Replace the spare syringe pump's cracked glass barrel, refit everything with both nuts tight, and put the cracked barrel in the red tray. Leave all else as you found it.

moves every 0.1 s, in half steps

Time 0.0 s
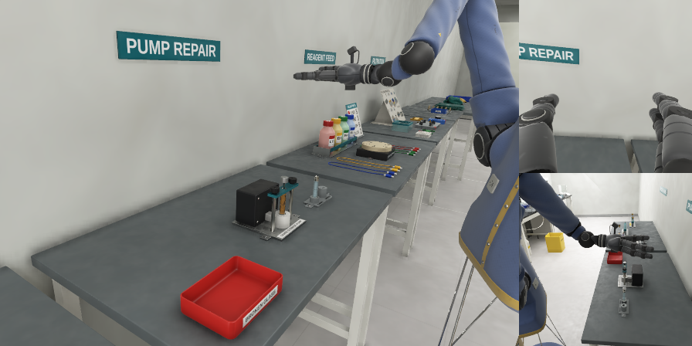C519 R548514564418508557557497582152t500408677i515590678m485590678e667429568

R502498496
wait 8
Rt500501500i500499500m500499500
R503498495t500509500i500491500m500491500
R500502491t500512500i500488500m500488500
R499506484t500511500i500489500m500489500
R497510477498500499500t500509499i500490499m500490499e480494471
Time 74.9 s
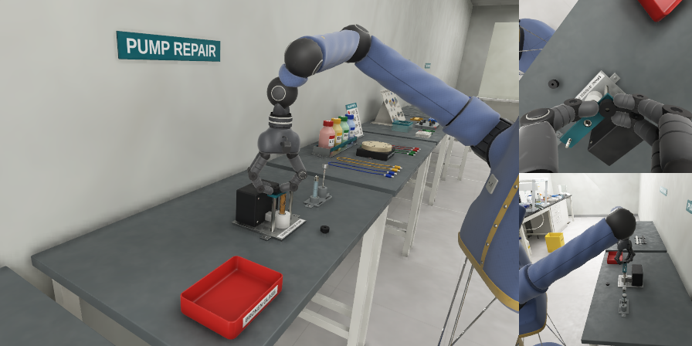C519 R516587472500600500401500487019t500479658i515520660m485520660e579486559

Rt500503500i500495500m500495500
R501498498500500500500m500500499
Rt500499500i500501500m500500499
Rt500505497i500495498m500494497
Rt500512493i500490495m500488495
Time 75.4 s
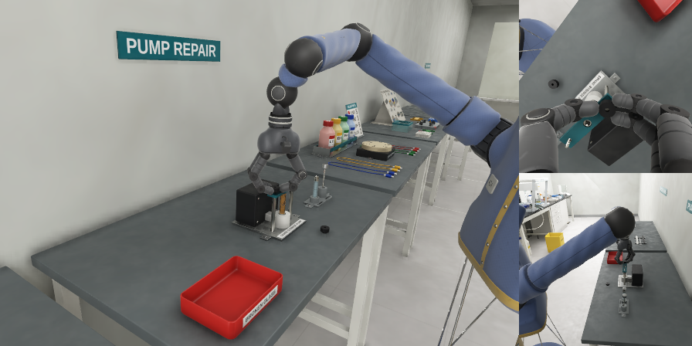C519 R516587471500600500401500487017t500479658i515519660m485519660e580485559

R503498499500496500500t500514492i500487494m500486494
R503496499500464500500t500514492i500488494m500487494e516464483
R502496501502426501500t500513493i500488494e524448476
R502494501502404501500t500515492i500487494m500486494
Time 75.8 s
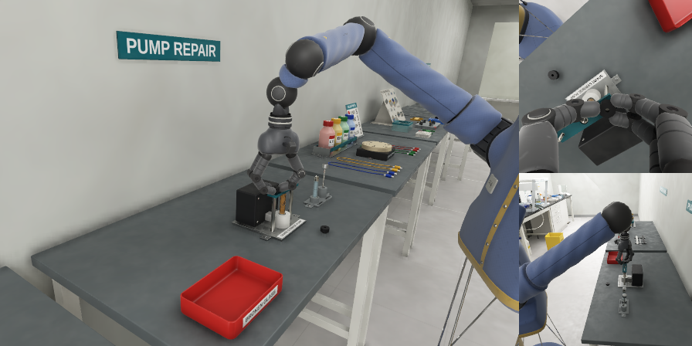C519 R516587472500600500407500462013t500481657i515517659m485517659e583479556

R500496500500398500500t500517490i500485492m500484492e516472485
R500496500500400500500t500519488i500484491m500482491
R500496500500406500500m500483491e515474483
R498496499500410500500
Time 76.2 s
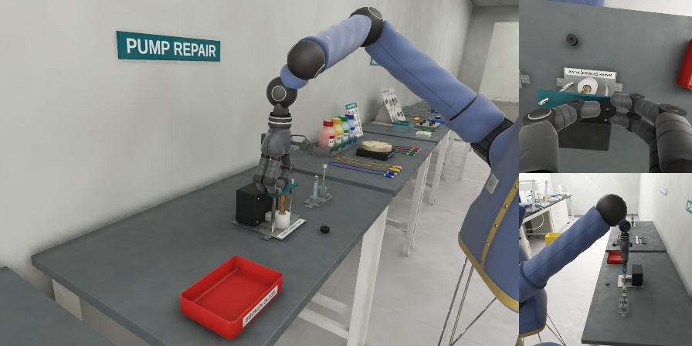C519 R516588472500600500455500411012t500482657i515516659m485517660e586473553

R498496499500408500500e505490489
R498496499500402500500
R499496497500398500500
R499496497502394501500e515470472
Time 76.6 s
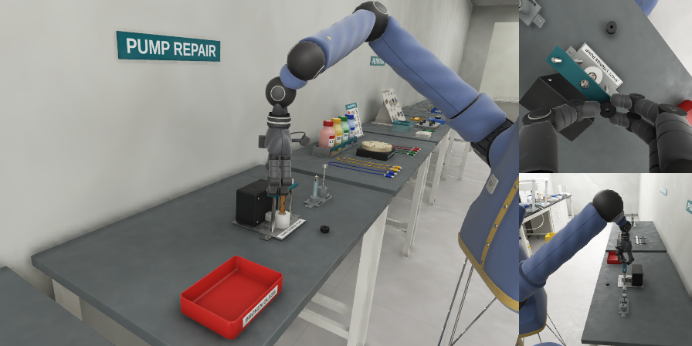C519 R516588472500600500524500403012t500482657i515516659m485517660e589469550

R497496497502396501500
R500494496502396501500e518468466
R500494496500394500500
R500496496500394500500e519470463
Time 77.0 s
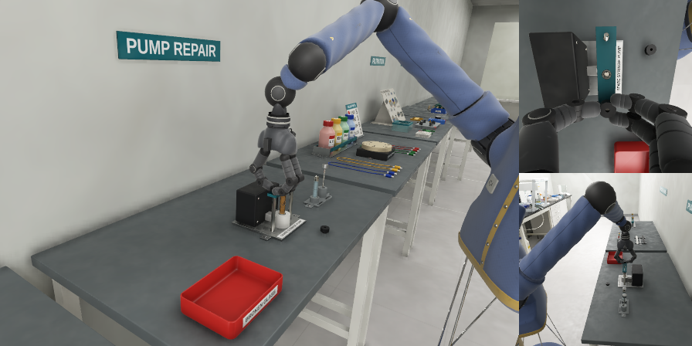C519 R515587472500600500584500446012t500482657i515516659m485517660e593462544

R500494496500392500500
R500494496502392501500
R500496496502390501500e521470459
R503494495500392500500
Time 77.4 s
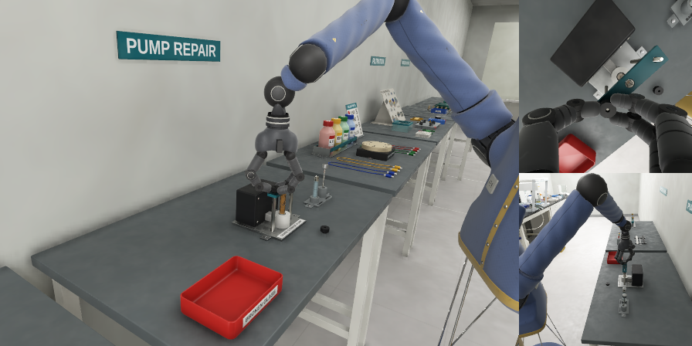C519 R515587471500600500597500523012t500482657i515516659m485517660e598455536

R503494495500392500500e524472458
R502494496500392500500
R504494495499392502500
R503494497500390500500e524476454
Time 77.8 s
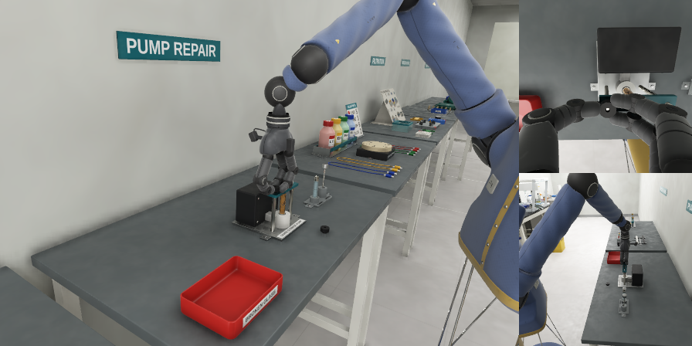C519 R515587471500600500553500585012t500482657i515516659m485517660e603449527

R503494497500386500500
R503494497500388500500
R504494500500392500500
R504494500500396500500t500510495i500492496m500491496e516488465
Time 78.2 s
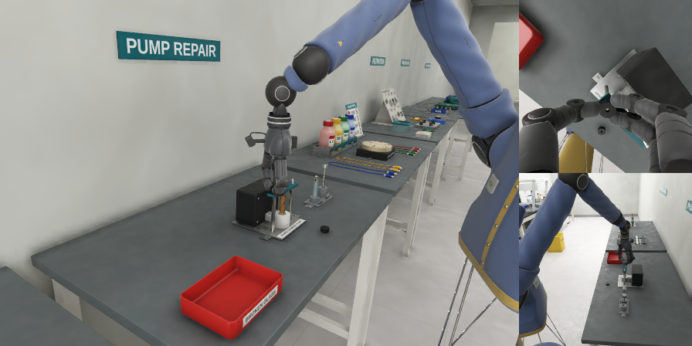C519 R516587471501600500484500599012t500482657i515516659m485517660e609444517

R504494500500400500500t500501500i500499500m500499500e505496485
R503494499500414500500t500499500i500501500m500501500e497502501
R503496499500450500500t500498499i500502499m500502499e491506511
Rt500497499i500503499m500503499
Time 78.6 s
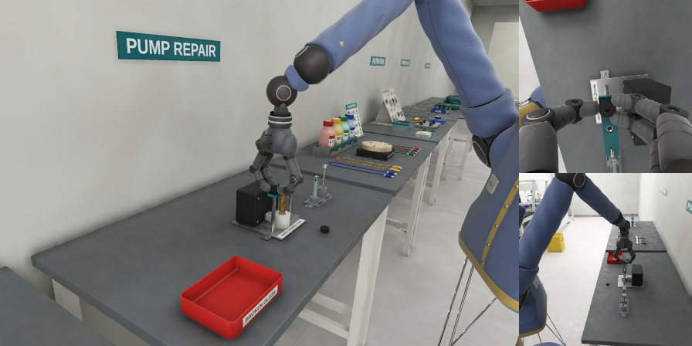C519 R516587471500600500425500566017t500479658i515518660m485519661e610443515

R503494499500498500500t500495499i500505499m500506499
R501492498500514500500t500494500i500506500m500506500
R502494496500556500500t500497500m500504500
R500498496500594500500t500499501i500502501m500501500
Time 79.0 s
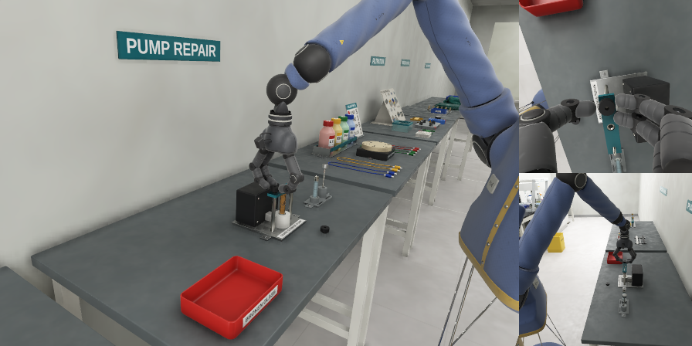C519 R516586471500600500430500572027t500474658i515523659m485524660e609444518

R497500497500610500500
R497500497500608500500
R499498497500610500500
R501498498502608501500
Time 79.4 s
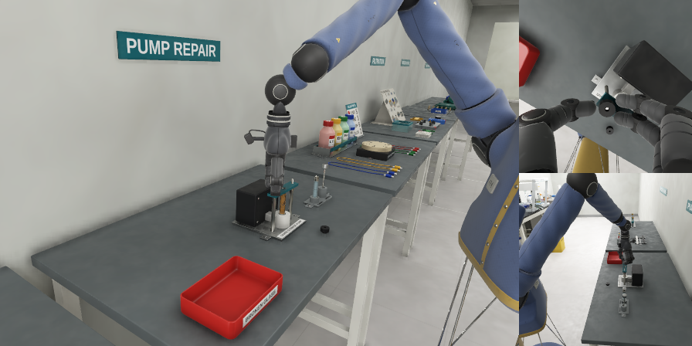C519 R515586471500600500512500599028t500474659i515524660m485524660e602450530

R501498498502608501500e471530535
R499498497502608501500
R498498499500608500500
R500498500500610500500e471536535
